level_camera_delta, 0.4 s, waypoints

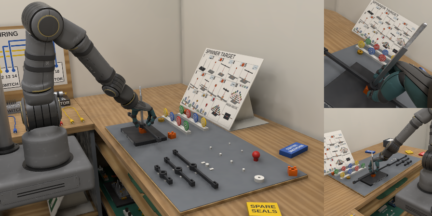R -87 427 1218, -7 96 28, 93 -4 38, 31, tips 12 17 104, 20 61 106, 5 61 105. Base. Camera 487, -1 29 96, 100 4 0

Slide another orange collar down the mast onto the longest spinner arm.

R508485483500498500501t500500500i500499500m500500500
